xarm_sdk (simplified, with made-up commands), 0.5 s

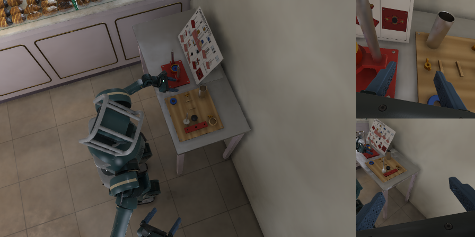R 175 -398 545, 69 60 -40, 72 -55 43, 110. L 423 393 93, 81 -8 -58, -9 -100 0, 66. Base. Camera 193 -478 1819, 10 35 -93, 97 -26 1
right.set_servo_cartesian([175.3, -397.5, 545.0, 133.3, -53.9, 93.3])
right.set_gripper_position(850)
left.set_servo_cartesian([423.5, 393.4, 93.2, -179.8, -54.8, -5.6])
left.set_gripper_position(508)
base.move(0.0, 0.0, 0.0)

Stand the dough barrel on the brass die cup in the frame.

right.set_servo_cartesian([175.8, -397.5, 544.9, 133.4, -53.9, 93.3])
left.set_servo_cartesian([520.2, 340.0, 77.8, -179.6, -54.8, -14.8])
base.move(-0.1, 0.2, 0.0)
